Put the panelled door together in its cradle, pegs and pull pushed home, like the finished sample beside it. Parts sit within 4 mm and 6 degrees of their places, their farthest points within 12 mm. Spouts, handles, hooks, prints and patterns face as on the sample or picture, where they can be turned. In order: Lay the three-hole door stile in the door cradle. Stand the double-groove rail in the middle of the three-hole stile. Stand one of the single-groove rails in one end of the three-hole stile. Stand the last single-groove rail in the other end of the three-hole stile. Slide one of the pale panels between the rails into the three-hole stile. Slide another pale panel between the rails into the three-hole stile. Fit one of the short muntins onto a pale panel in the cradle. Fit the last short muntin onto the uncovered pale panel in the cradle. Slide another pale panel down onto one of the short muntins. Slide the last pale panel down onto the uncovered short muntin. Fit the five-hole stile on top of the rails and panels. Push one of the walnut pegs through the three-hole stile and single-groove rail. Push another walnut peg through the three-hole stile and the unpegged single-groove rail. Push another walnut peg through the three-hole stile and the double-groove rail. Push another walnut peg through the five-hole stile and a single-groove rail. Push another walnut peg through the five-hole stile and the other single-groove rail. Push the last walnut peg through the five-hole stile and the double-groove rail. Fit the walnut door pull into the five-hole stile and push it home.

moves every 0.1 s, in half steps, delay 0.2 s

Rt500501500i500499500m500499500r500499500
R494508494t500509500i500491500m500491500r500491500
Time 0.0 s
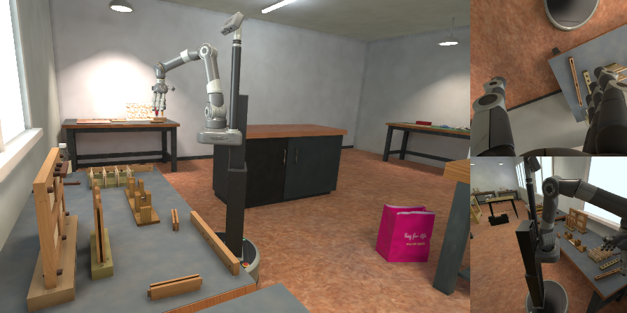C512 R362529760500600500502500400152t500408676i530590678m500590678r470590678e450435724

R484522484500498500500t500512500i500488500m500488500r500488500
R476532478500494500500t500511499i500489499m500489499r500489499
R474536477500494500500t500508499i500490499m500490499r500490499
R475534475500496500500t500507500i500489500m500489500r500489500
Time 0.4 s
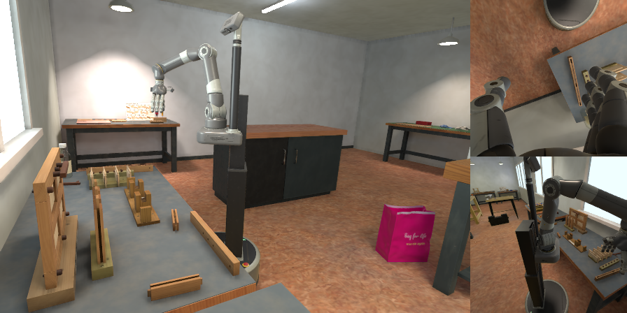C512 R360531759500600500502500400143t500415677i530582679m500582679r470582679e449435726

R475534475500496500500t500507500i500488500m500488500r500488500
R473534474499494502500t500507500i500488500m500488500r500488500
R475534475t500507500i500488500m500488500r500488500
R475534475498496499500t500508499i500488500m500488500r500488500
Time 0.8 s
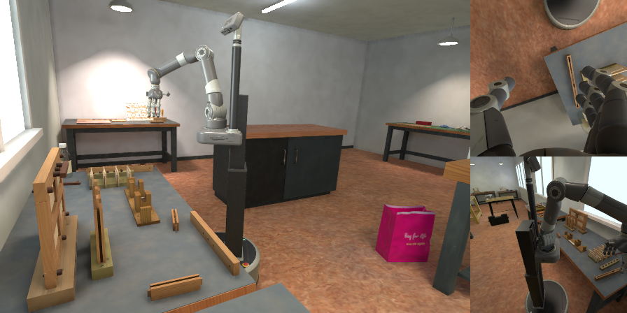C512 R353540753501600500507500400118t500426676i530567678m500567678r470567678e444437730

R475536475498494499500t500508499i500488500m500488500r500488500
R474536477499494502500t500509499i500488500m500488500r500488500
R475534475499496502500t500510500i500488500m500488500r500488500
R475532475499496502500t500511500i500488500m500488500r500488500
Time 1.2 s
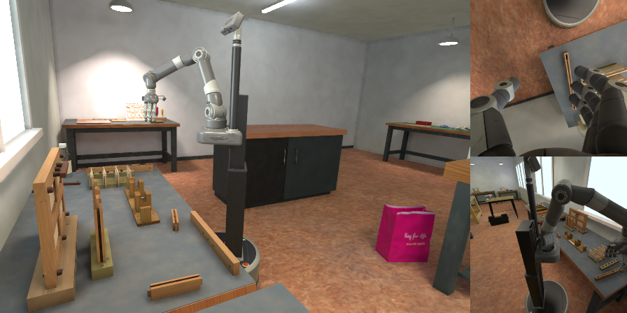C512 R348549747501600499511499401095t500434676i530552678m500552678r470552678e438440734

R474534477500496500500t500512500i500488500m500488500r500488500
R474536477500496500500t500511500i500488500m500488500r500488500
R475536475499494502500t500512500i500490500m500490500r500490500
R475534475t500512500i500495500m500495500r500495500
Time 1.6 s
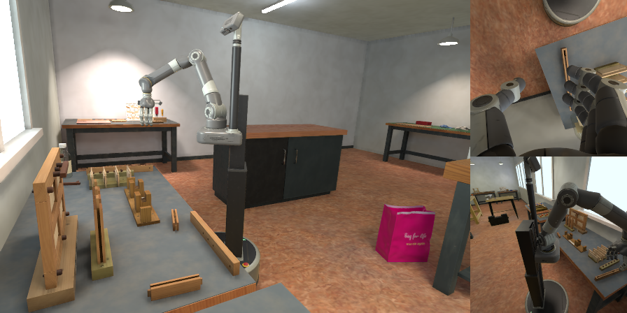C512 R342556742501600499514499401069t500446676i530538678m500538678r470538678e431444737

R474534477500496500500t500512500i500497500m500497500r500497500
R474534477500494500500t500512500
R475534475t500501500
R475534475499496502500t500505499i500496499m500496499r500496499
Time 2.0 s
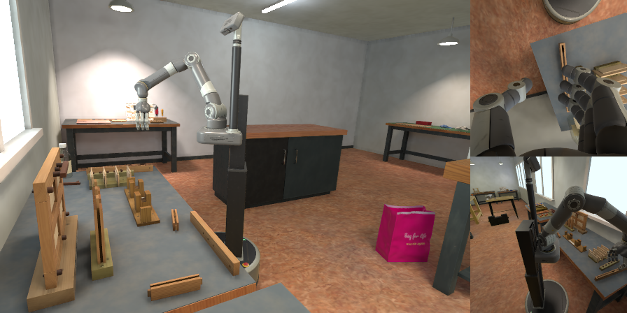C512 R336564736501600498518498402049t500459676i530531678m500531678r470531678e423448739

R475534475499494502500t500504500i500499500m500499500r500499500
R474534477
R474536477500496500500t500504500
R475534475500496500500t500505499i500498500m500498500r500498500
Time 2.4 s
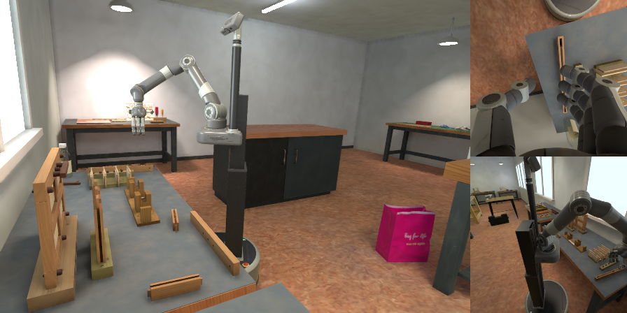C512 R330572730501600498521498402042t500464676i530529678m500529678r470529678e416453740

R475534475499494502500t500511497i500494499m500494499r500494499
R475534475499494502500t500501500i500501500m500501500r500501500
R475534475500496500500
R475534475500496500500
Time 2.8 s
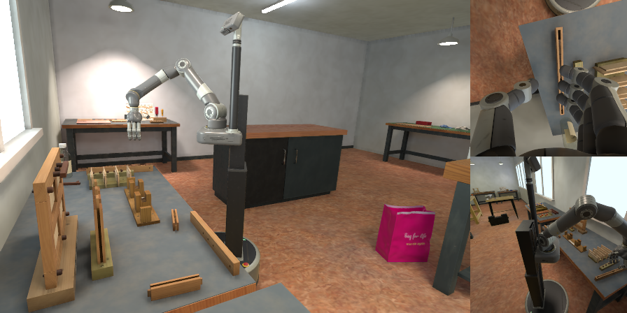C512 R324580725501600498525497403032t500471674i530526678m500526678r470526678e408459740

R474534477499496502500
R474534477499496502500e470532502
R477534476500496500500
R475536475500494500500
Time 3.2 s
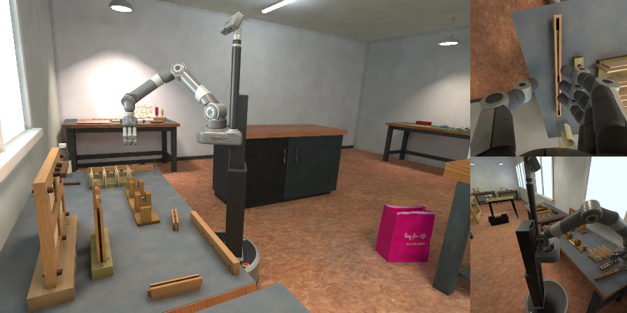C512 R318588720501600497528497404038t500468675i530530678m500530678r470530678e400465739

R475536475
R475534475499496502500
R474534477499494502500
R476536478
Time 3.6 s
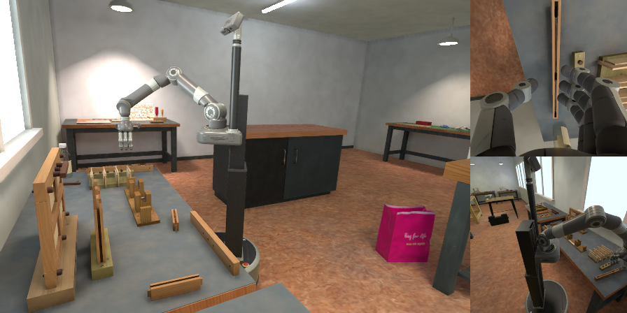C512 R313596714502600497531497405038t500468675i530530678m500530678r470530678e393473738

R477536476500496500500
R475534475499496502500
R474534477499496502500
R475534475500496500500
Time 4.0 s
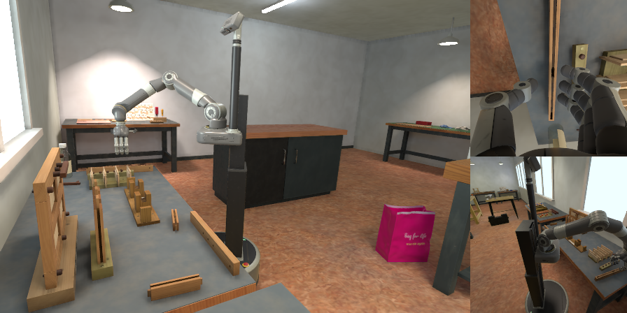C512 R307604708502600497535496406038t500468675i530530678m500530678r470530678e387481735

R477536476500496500500
R479538480499496502500
R486538488
R492526493
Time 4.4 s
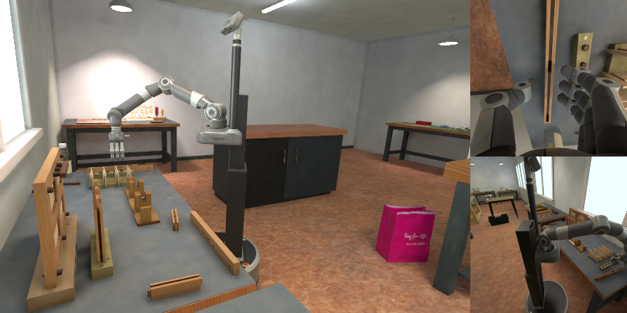C512 R302612703503600496538496407038t500468675i530530678m500530678r470530678e381490731

hold
hold
R502500501
hold
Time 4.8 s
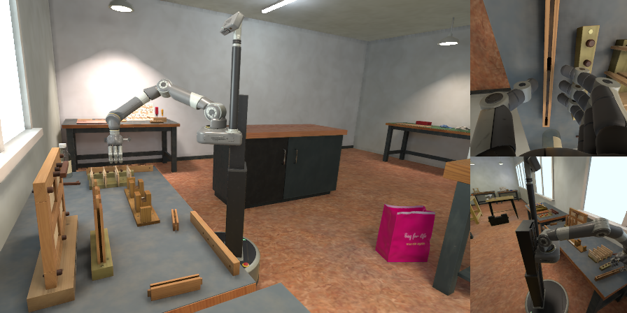C512 R300616702502600496538496408038t500468675i530530678m500530678r470530678e378495729

R502504501
R504516502500498500500t500503500i500499500m500499500r500499500
R504530500t500500501i500501500m500501500r500501500
R502538501t500503500i500498500m500498500r500498500
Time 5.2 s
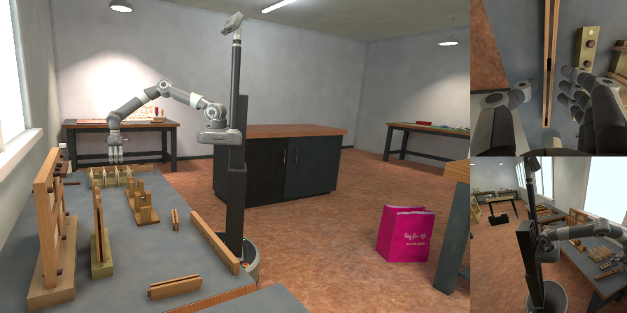C512 R300617702502600496538496408038t500468675i530530678m500530678r470530678e379495729

R502538501t500503500i500496500m500496500r500496500
R501534498t500505500
R501526498t500505500i500496500m500496500r500496500
R500514500t500505500i500496500m500496500r500496500
